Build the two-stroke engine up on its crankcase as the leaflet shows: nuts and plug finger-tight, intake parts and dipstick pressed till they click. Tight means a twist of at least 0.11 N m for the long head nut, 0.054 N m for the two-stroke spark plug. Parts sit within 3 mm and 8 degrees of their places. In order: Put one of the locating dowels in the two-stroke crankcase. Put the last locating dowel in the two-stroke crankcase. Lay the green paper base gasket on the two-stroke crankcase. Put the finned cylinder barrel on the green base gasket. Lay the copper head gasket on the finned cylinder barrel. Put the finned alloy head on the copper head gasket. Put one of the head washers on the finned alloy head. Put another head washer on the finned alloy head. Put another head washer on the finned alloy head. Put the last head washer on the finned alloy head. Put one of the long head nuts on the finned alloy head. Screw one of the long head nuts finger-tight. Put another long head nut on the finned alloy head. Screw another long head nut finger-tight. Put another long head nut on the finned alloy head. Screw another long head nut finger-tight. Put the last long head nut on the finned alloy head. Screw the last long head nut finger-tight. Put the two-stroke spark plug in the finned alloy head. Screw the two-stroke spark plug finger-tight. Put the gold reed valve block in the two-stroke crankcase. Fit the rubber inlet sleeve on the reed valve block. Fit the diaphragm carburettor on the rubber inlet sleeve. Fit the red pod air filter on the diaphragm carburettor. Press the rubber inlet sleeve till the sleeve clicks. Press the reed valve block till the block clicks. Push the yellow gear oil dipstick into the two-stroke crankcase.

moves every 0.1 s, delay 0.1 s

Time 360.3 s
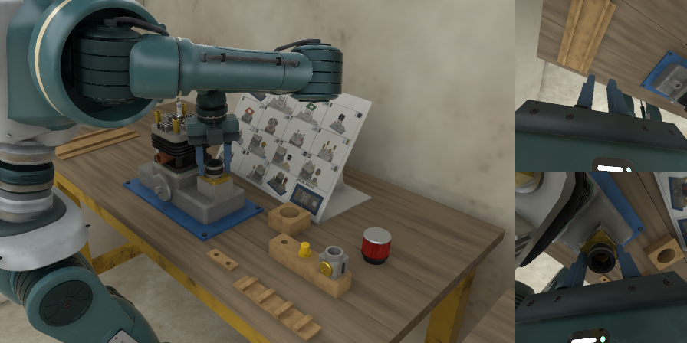C528 R473630491500600500597500523048e521557435 L376599581500600500583500445022e312551543

R506474494
R516479483
R526487472
R535495463e511492448
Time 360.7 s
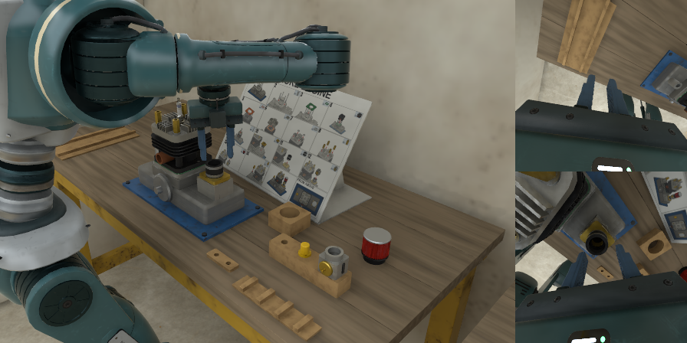C528 R478621486500600500597500522048e524552425 L376599581500600500583499445022e312551543

R540500458499500500496e508491441
R541504457
R542507456
R542509455
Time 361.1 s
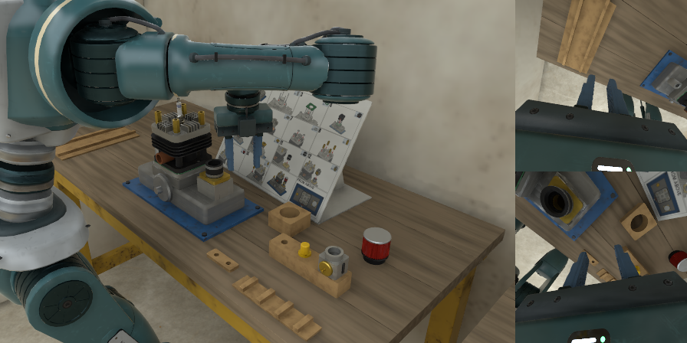C528 R497621466500600500597500523044e526550398 L376599581500600500583499445022e312551543

R541510456
R540512457
R541514457
R540515458
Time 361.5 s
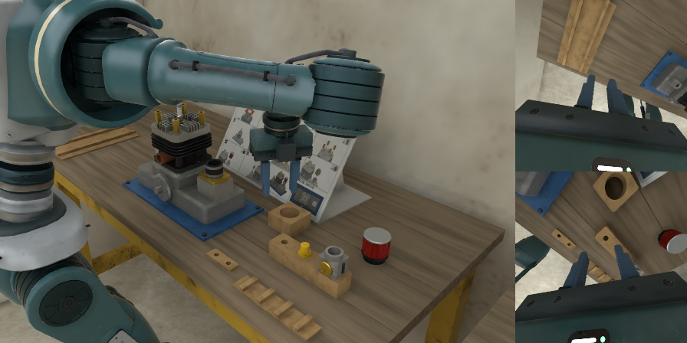C528 R513626449499600500597501523044e519551375 L376599581500600500583499445022e312551543

R539516458
R535516463
R529517469500499499500
R520515479
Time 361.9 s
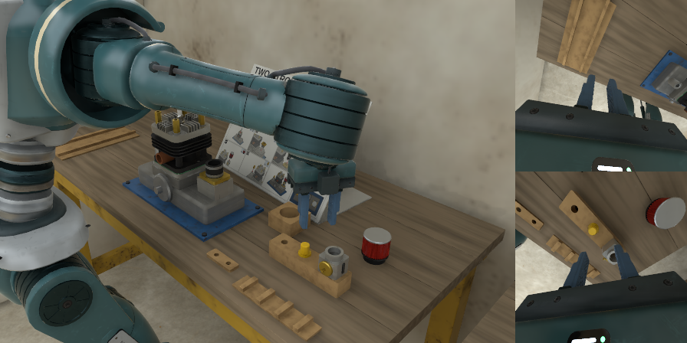C528 R530634431500600500597500523044e512552363 L376599581500600500583500445022e312551543

R511511489
R505506495
hold
hold
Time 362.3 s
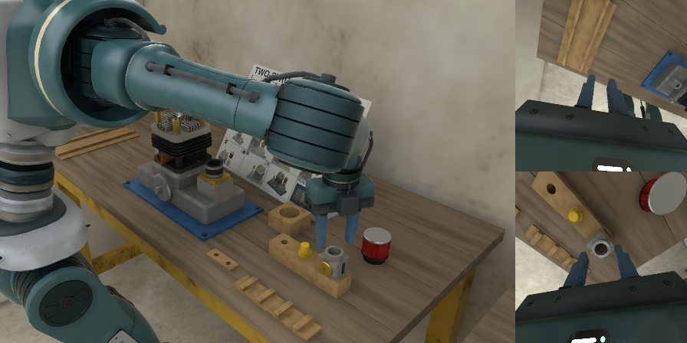C528 R533637427500600500597500523044e511552363 L376599581500600500583500445022e312551543

hold
hold
R500500501
hold
R500500501
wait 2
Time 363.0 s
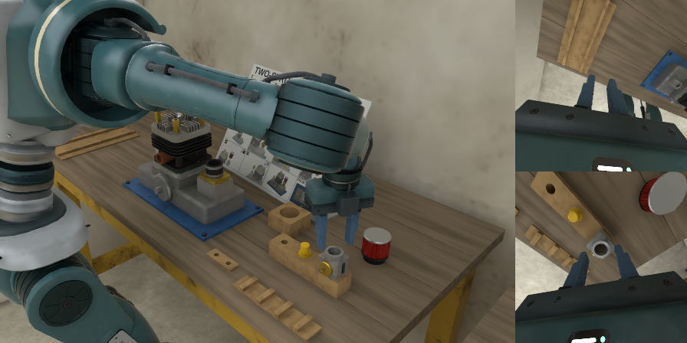C528 R533637428500600500597500523044e512552363 L376599581500600500583500445022e312551543

hold
R499506500
R499512500
R500514500
R500512500
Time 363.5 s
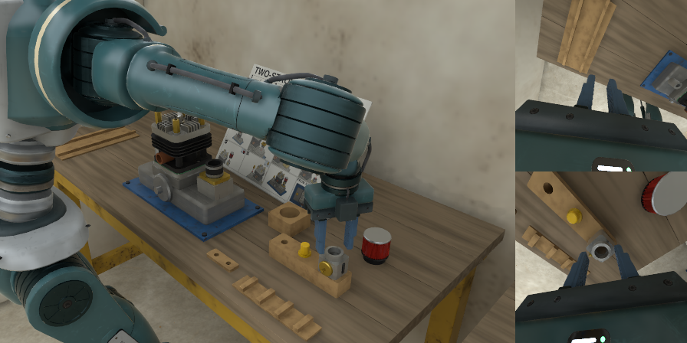C528 R533641428500600500597500523044e512553364 L376599581500600500583500445022e312551543

R500508500
hold
R500501500
R500500500500500500460
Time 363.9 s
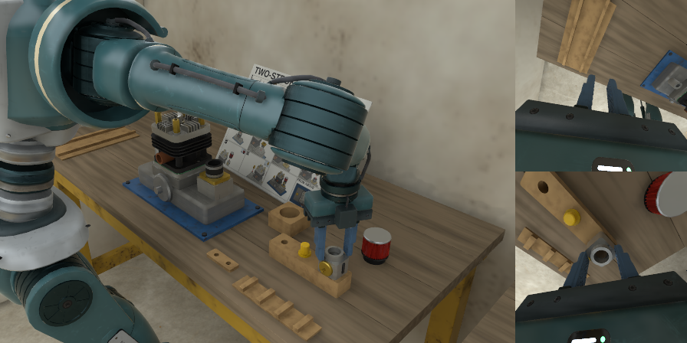C528 R533643428500600500597500523044e513553365 L376599581500600500583500445022e312551543

R500500500500500500460
R500500500500500500460
R500500500500500500466
hold
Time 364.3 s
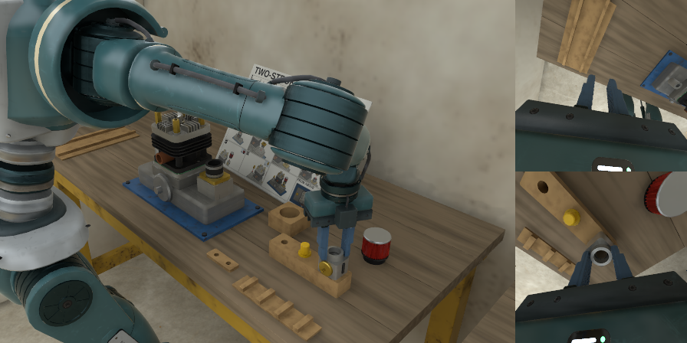C528 R533643428500600500597500523034e513553365 L376599581500600500583500445022e312551543

hold
R500491500
R499481501
R494473506
R487468514
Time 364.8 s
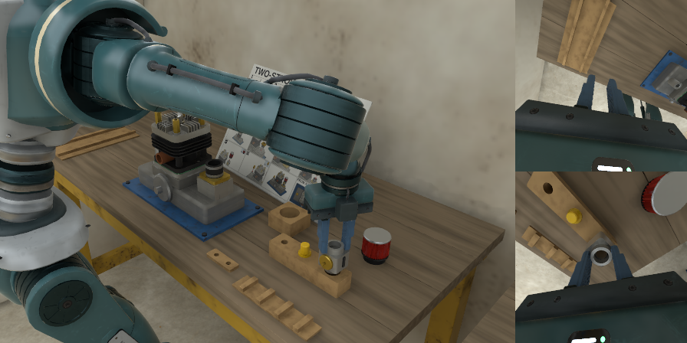C528 R532636429500600500597500523034e512552363 L376599581500600500583500445022e312551543

R478467525e507493508
R470470534e513493518
R465473539e517495528
R462475541e519495534
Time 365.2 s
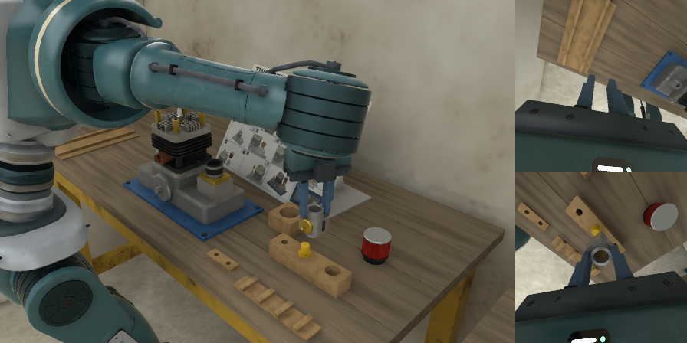C528 R520623442500600500597500523034e516550370 L376599581500600500583500445022e312551543

R462477542
R461480542
R461482542
R461483542
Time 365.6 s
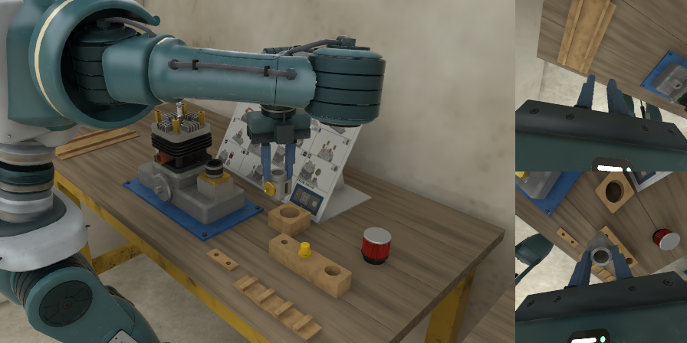C528 R503614460501600499597499523034e524548390 L376599581500600500583500445022e312551543

R461485543e508493560
R460487544e503491564
R460489544e498493563
R460492543e492495562
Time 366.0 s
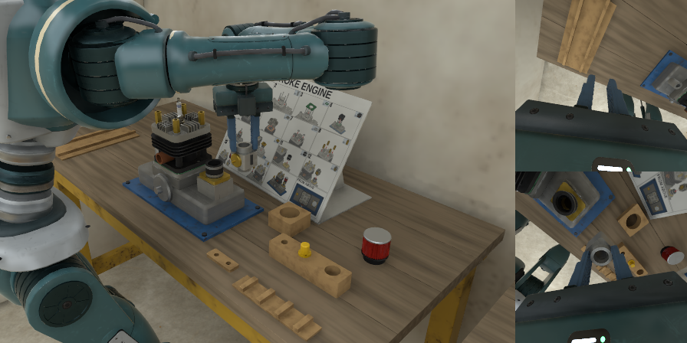C528 R487609478501600499597499523034e526544416 L376599581500600500583500445022e312551543

R464498538
R470503532
R480507521
R490509510
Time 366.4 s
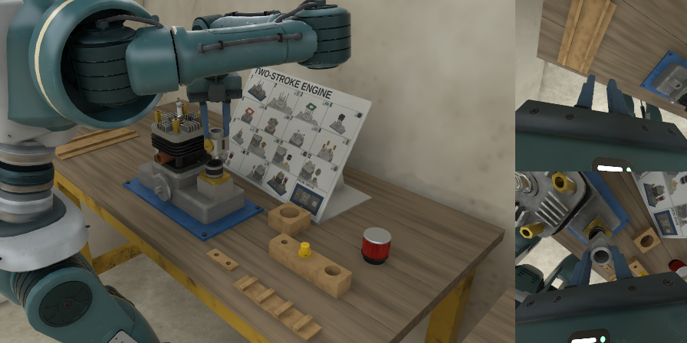C528 R474610492501600499597499523034e521545436 L376599581500600500583500445022e312551543

R497507503
R500502501
hold
hold
hold
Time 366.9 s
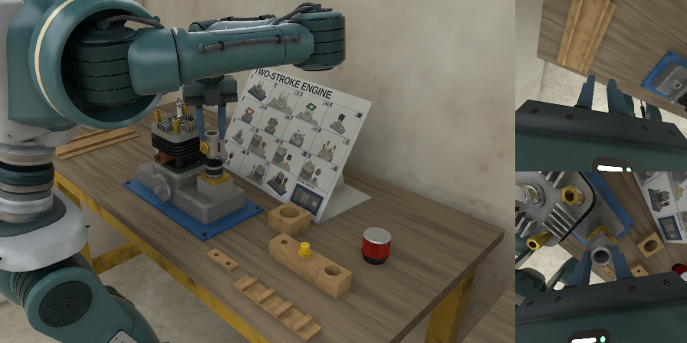C528 R473611493500600500597500523034e521546437 L376599581500600500583500445022e312551543

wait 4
R501503495
R502507492500501500500
R501507494
R501505498
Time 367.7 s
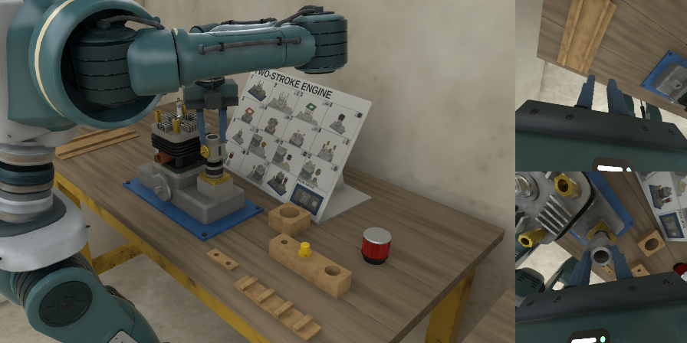C528 R473614491500600500597500522034e521548435 L376599581500600500583500445022e312551543

R500504500
R500505500
R500505500
R500504500
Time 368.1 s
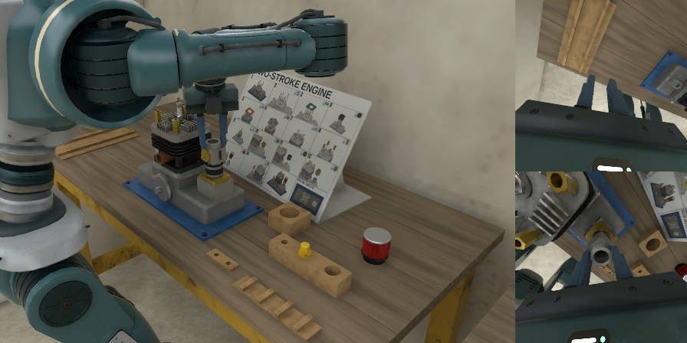C528 R474616491500600500597500522034e521549435 L376599581500600500583500445022e312551543

R500502500
hold
R500500500
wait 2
R500500500
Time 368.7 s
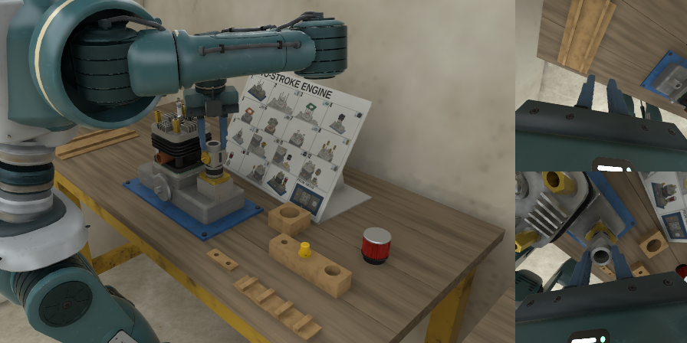C528 R474617491500600500597500522034e521549435 L376599581500600500583500445022e312551543

R500501500
R500502500
R500502500
R500503500
R500504500
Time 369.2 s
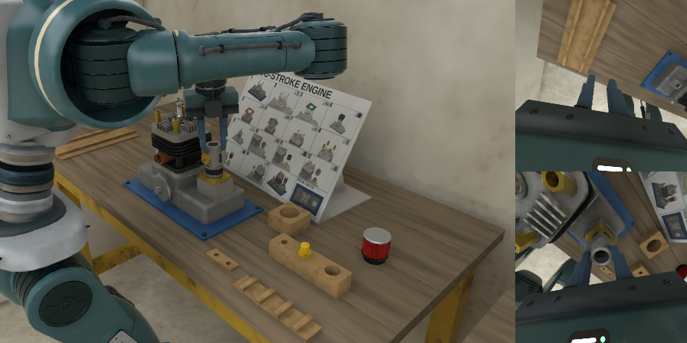C528 R473617491500600500597500523034e521550435 L376599581500600500583500445022e312551543

R500504500
R500505500
R500506500
hold
R500507499
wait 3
R500507499499500500514
R500507499499500500508
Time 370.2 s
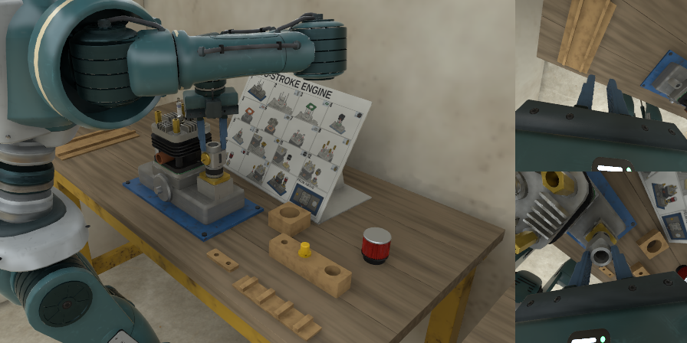C528 R473618491501600500597499523034e521550436 L376599581500600500583500445022e312551543

hold
hold
hold
hold
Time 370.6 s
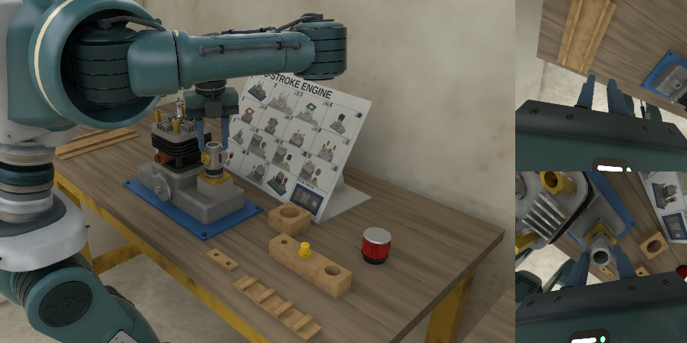C528 R474618491501600500597499523041e521550435 L376599581500600500583500445022e312551543

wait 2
R500497499
R501488499500501500500
R507480497500505500500
R514479492500510500500e505486484
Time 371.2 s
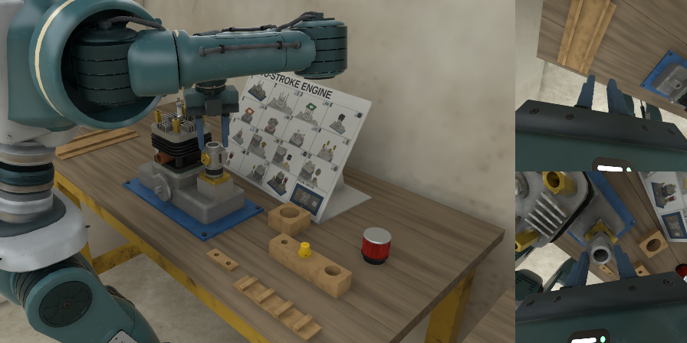C528 R474614491501600500598500521042e522548434 L376599581500600500583500445022e312551543

R529486486500520500500e508487471
R541493480500529500526e510495459
R549500475500534500500e509500451
R552505474500537500500
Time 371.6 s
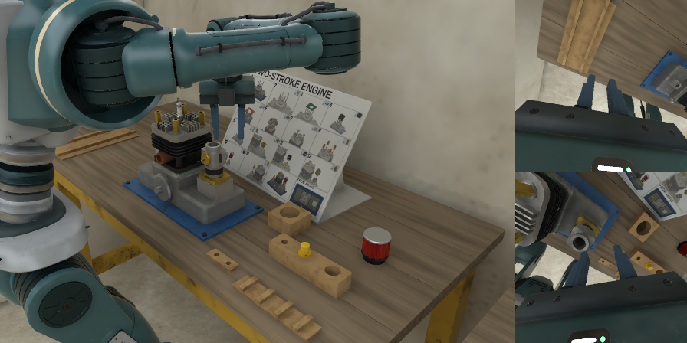C528 R488609484500600500599500488047e526545417 L376598581500600500583500445022e312550543

R552508474500537500500
R553510474499537500500
R553513474499537500500
R553515474500537500500
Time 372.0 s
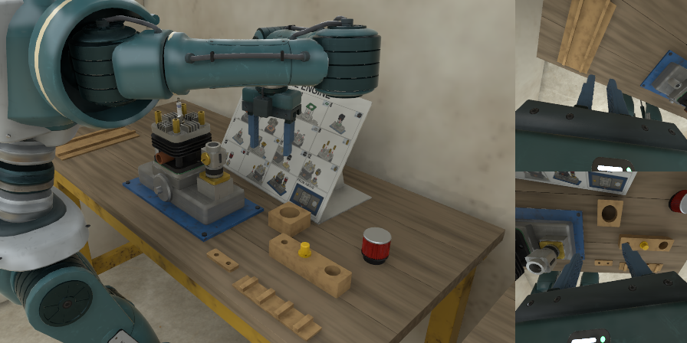C528 R513613471499600499573500432068e526548399 L376599581500600500583499445022e312551543

R551517474500536499500e496503472
R550518475500536499500
R551521475500536499500
R550524475500535500500
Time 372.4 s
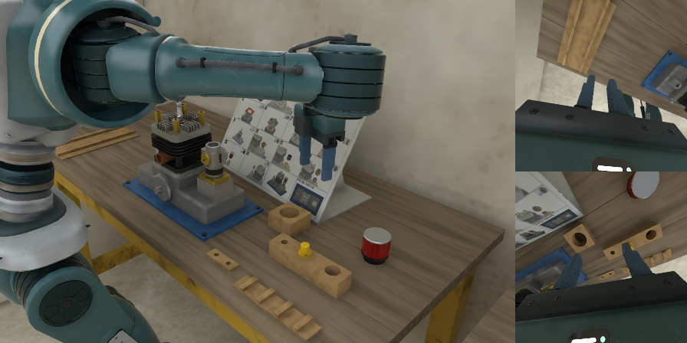C528 R532620461499600500533500406068e524550388 L376599581500600500583499445022e312551543

R547527477500533500500
R544530478500531499500
R536532482500525499500
R527531487500518499500e501510507
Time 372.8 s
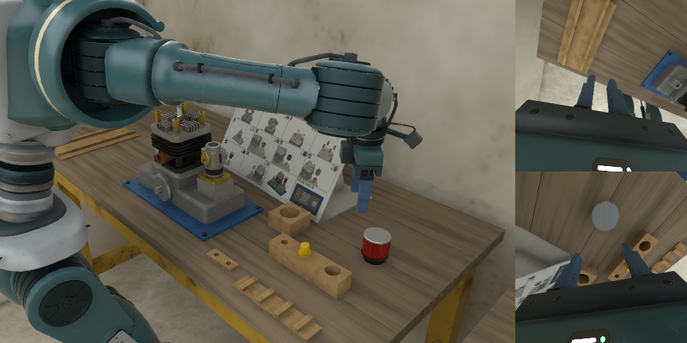C528 R552632451499600500485500401068e523555387 L376599581500600500583500445022e312551543

R516526493500511499500e502507509
R506518497500505499500
R501509500
R500502500500500500500
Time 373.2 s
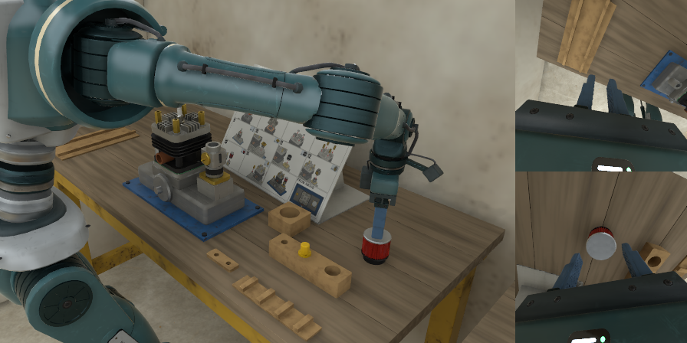C528 R558642448500600500471500404068e523557389 L376599581500600500583500445022e312551543

hold
R500500500
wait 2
R500507500
R500515500
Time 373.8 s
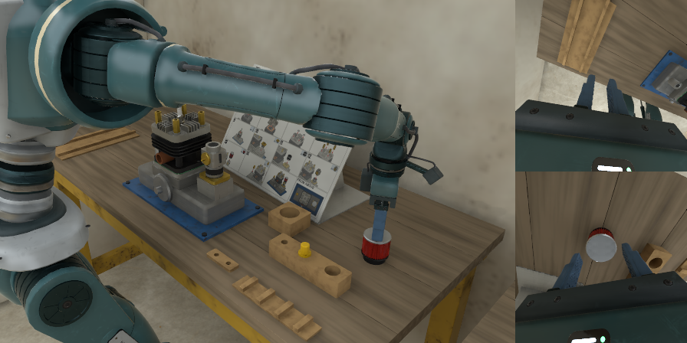C528 R558642448500600500471500404068e524558390 L376599581500600500583500445022e312551543

R500521500
R500522500500500499500
R500520499
R500517500
